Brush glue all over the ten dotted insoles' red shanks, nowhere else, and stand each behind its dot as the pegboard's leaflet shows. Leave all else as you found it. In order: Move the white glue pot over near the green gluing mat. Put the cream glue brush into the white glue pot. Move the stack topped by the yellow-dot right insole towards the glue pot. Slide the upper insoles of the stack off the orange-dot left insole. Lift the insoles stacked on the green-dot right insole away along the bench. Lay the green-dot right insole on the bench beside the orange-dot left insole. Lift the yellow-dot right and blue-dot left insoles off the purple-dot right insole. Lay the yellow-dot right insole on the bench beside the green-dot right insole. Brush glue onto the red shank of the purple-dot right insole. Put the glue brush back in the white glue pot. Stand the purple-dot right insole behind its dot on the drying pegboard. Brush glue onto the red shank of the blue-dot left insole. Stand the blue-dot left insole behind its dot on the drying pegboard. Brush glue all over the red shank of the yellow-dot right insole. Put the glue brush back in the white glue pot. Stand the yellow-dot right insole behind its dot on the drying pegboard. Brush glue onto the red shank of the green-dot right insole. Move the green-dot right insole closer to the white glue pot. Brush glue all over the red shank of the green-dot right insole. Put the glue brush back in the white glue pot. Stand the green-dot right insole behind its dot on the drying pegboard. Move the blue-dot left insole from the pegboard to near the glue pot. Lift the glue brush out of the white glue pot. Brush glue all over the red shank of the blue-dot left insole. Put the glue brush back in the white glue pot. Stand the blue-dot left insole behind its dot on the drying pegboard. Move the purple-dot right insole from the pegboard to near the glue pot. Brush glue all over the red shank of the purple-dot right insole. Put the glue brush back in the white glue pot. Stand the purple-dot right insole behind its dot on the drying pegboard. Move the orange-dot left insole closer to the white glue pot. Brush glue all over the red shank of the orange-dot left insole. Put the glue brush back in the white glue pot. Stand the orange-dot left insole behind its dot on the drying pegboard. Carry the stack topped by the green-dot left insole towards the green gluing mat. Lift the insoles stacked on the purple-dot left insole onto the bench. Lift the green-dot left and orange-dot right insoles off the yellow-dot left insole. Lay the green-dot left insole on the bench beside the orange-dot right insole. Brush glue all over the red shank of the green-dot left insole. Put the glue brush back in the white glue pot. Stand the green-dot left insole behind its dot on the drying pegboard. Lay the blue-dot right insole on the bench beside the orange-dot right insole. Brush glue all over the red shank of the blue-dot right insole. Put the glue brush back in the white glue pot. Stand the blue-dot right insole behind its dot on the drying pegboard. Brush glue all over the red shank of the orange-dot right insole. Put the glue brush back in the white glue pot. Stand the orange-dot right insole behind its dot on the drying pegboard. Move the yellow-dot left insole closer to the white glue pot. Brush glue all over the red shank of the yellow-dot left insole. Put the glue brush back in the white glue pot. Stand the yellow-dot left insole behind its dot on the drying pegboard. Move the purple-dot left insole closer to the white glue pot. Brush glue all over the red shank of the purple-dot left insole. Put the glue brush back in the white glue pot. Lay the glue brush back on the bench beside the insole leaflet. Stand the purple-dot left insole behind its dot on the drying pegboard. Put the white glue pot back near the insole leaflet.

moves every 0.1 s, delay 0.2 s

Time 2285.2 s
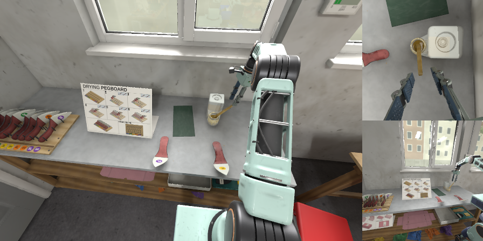C549 R579646413485599498491500600046e563556333 E506549

hold
hold
hold
hold
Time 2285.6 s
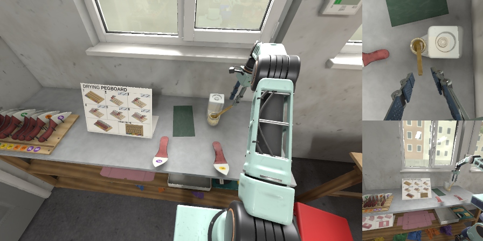C549 R579646413485599498491500600046e563556333 E506549

hold
hold
hold
R499502498499503500490
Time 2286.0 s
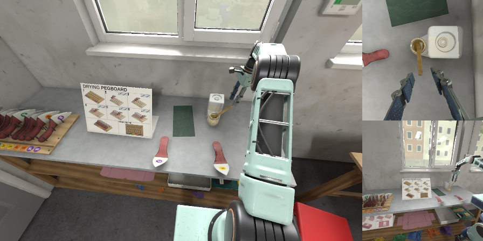C549 R579646413485599498491500600046e563556333 E506549

R498505497498506500500
R497511497499506500500
R497516497499504500500
R497517499
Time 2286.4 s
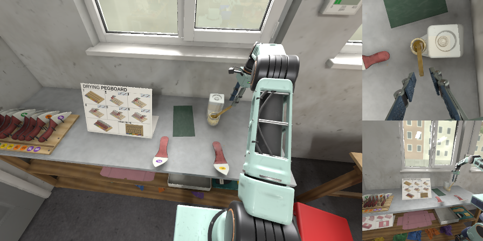C549 R579648412485599498497502600036e563556333 E506549

R497518500
R497516500
R497513499
R498507500
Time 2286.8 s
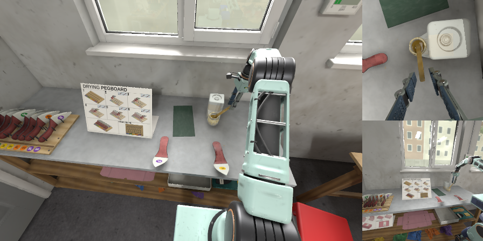C549 R578655412484599497499503600036e562557334 E506549

hold
hold
R501499500500500500473
hold
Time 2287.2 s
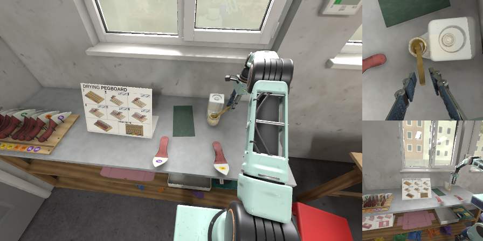C549 R577658412484599497499503600036e562559335 E506549

R500500500
hold
hold
hold
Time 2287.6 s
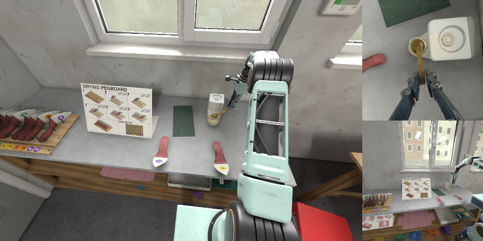C549 R577658412484599497499503600014e562559335 E506549

hold
hold
hold
hold
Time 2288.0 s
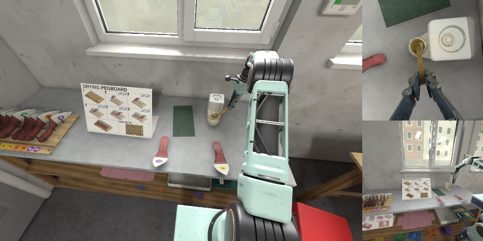C549 R577658412485599497499503600013e562559335 E506549

hold
hold
R495496500500500496500
R492491500501499492500
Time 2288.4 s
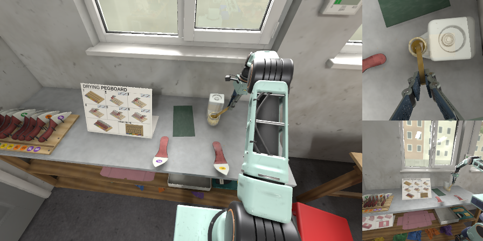C549 R577658412485599497499503600013e562559335 E506549

R489487500501499490500
R490486500501499489500
R490486500501499489500
R489485499500499489500
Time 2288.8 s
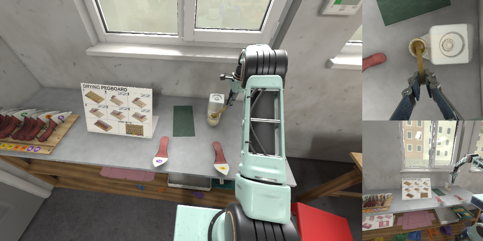C549 R574654411496600499498501600013e555553334 E506549

R490483500500499489500
R492481500500500490500
R494477500500500491500
R495475500500500492500
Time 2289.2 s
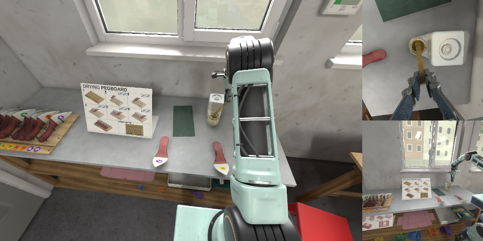C549 R569647411513599500497500600013e544547331 E506549

R496481500500500494500
R498489500500500496500
R499494500
R499496500500500499500
